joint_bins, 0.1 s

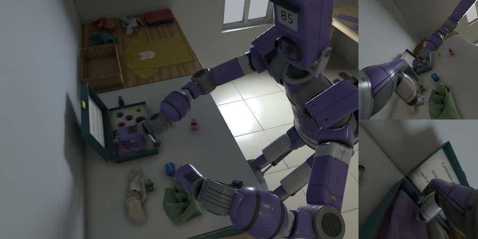R joints 89 23 -68 63 -2 -55 58, 752 -193 31, 38 -34 -86, 92 0 40, 12, tips 15 28 124, 15 66 125, 6 43 73, -10 41 66. L joints 86 52 -36 92 103 -75 -41, 550 188 203, 9 -25 -96, -33 91 -26, 29, tips 15 -16 125, 15 -77 125, 6 -44 75, -10 -40 66. Torso joints 370. Base. Camera 656 625 971, -14 -68 -72, -97 26 -5

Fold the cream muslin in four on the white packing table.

129 129 129 129 131 128 125 31 128 128 128 128 128 128 128 128 128 128 128 128 128 128 128 128 128 128 128 78 128 128 128 128 128 128 128 128 128 128 128 128 128 128 128 128
